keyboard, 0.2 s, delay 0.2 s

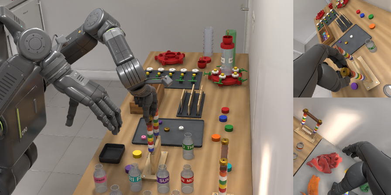R -150 482 823, 0 100 0, 98 0 -20, 96, tips 15 -12 123, 21 106 124, 4 106 125, -13 107 122, -28 104 102. L -26 668 1174, 0 100 0, -27 0 -96, 29, tips 15 -25 124, 24 -69 125, 6 -69 126, -10 -39 65, -22 -39 59. Base. Camera 914, -2 46 89, 100 5 0

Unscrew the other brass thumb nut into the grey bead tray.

L> w1 e24
